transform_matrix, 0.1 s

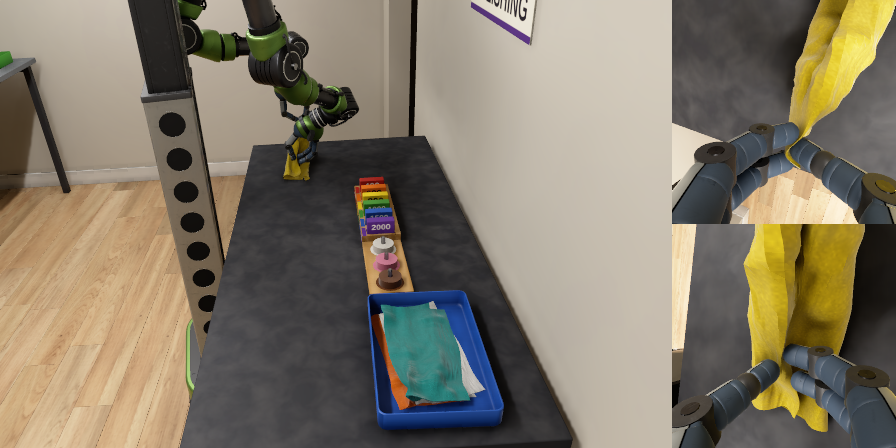R 214 117 54, -32 33 -89, 95 5 -32, 5, tips 0 -12 145, 12 8 147, -12 12 146. L 259 257 127, 33 -4 -94, -94 11 -33, 0, tips 0 13 142, 12 2 144, -12 1 143. Base. Camera 2 -1469 737, 17 85 -50, 97 -23 -5
right matrix: 0.060 0.945 -0.321 0.214 0.944 0.051 0.325 0.117 0.324 -0.322 -0.890 0.054; gripper: 0.005; thumb: 0.000 -0.012 0.145; index: 0.012 0.008 0.147; middle: -0.012 0.012 0.146
left matrix: -0.116 -0.938 0.326 0.259 -0.993 0.109 -0.038 0.257 0.000 -0.328 -0.945 0.127; gripper: 0.000; thumb: 0.000 0.013 0.142; index: 0.012 0.002 0.144; middle: -0.012 0.001 0.143
base: 0.000 0.000 0.000

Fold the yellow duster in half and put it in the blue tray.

right matrix: 0.059 0.946 -0.320 0.215 0.944 0.051 0.325 0.118 0.324 -0.321 -0.890 0.054; gripper: 0.000; thumb: 0.000 -0.008 0.145; index: 0.012 0.002 0.147; middle: -0.012 0.007 0.146
left matrix: -0.116 -0.938 0.326 0.259 -0.993 0.109 -0.039 0.257 0.001 -0.328 -0.945 0.127; thumb: 0.000 -0.008 0.131; index: 0.012 0.020 0.133; middle: -0.012 0.014 0.136
